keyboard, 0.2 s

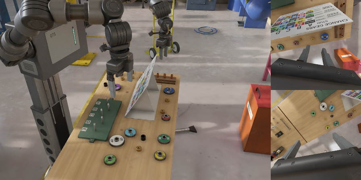R -64 514 782, 0 100 0, 49 0 87, 110. L 154 679 1352, -1 100 0, 60 0 80, 40. Base. Camera 988, -1 56 83, 100 2 0

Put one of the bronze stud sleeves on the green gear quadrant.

L> d14 f32 w29 e4 x7
